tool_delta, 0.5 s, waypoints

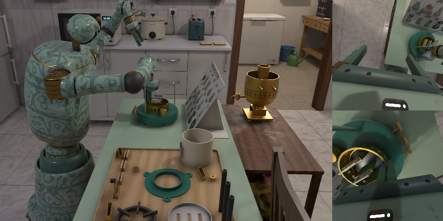R -95 620 1509, 0 100 0, -88 0 48, 4. L -147 359 1788, 42 91 -1, -3 0 -100, 110. Base. Camera 705, 0 41 91, 100 -1 0

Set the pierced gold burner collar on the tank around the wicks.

R500501501500500500511 L500500500 B500500500
